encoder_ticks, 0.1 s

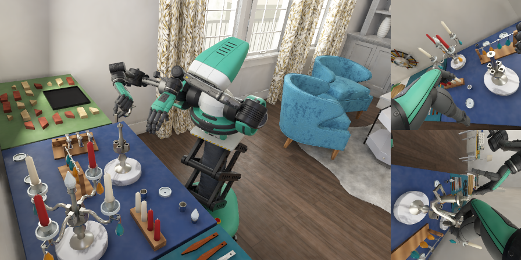R joints 97 83 -55 114 118 -67 -76, 504 -262 283, 68 3 -73, -9 100 -4, 3, tips 15 34 124, 16 58 125, 7 45 63, -10 43 55, -22 42 50. L joints 132 17 -81 97 83 -97 79, 481 -49 307, 0 0 -100, -100 0 0, 96, tips 15 12 123, 21 -106 124, 4 -106 125, -13 -107 122, -28 -104 102. Torso joints 165. Base. Camera 1237 570 891, -74 -43 -52, -55 83 9
3155,2994,1427,3350,3387,1291,1183,3,15,34,124,16,58,125,7,45,63,-10,43,55,-22,42,50,3551,2246,1123,3153,2993,942,2944,96,15,12,123,21,-106,124,4,-106,125,-13,-107,122,-28,-104,102,165,0,0,2048

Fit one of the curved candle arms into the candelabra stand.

3168,2915,1368,3264,3480,1238,1030,0,19,62,112,21,30,111,7,45,63,-10,44,55,-22,42,50,3552,2245,1124,3152,2994,942,2943,96,15,12,123,21,-106,124,4,-106,125,-13,-107,122,-28,-104,102,164,0,0,2048
